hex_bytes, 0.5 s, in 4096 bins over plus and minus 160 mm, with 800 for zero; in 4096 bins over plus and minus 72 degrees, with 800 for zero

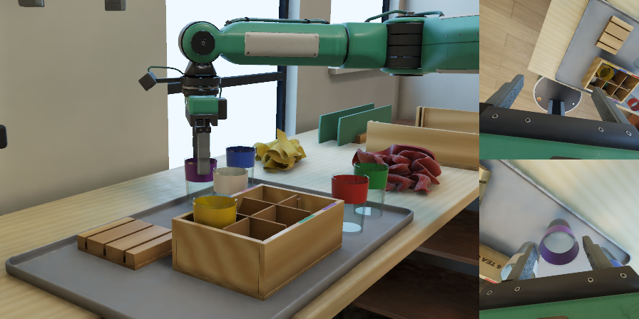R -66 238 970, 0 100 0, -17 0 99, 74. L -151 -24 542, 0 100 0, 38 0 92, 110. Base. Camera 331, 0 23 97, 100 -1 0

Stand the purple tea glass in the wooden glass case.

80280380780280080E8AC800800800800800800000800800800
